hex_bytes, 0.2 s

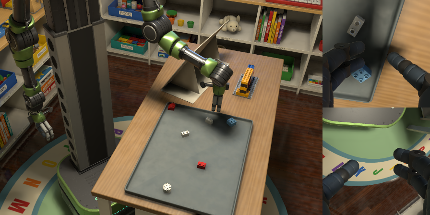R -561 1362 1354, 29 92 -26, 68 -39 -62, 45, tips 0 -32 145, 12 30 147, -12 30 147. L 266 1125 1323, -1 100 1, 18 -1 98, 29, tips 0 24 146, 12 -23 147, -12 -23 146. Base. Camera 1989, 1 65 76, 100 -1 0

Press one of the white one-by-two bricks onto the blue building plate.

800800800800800800A3E80080080080080080080080080083F71D84E808803AF4C2D800800800800800800800800800800800800
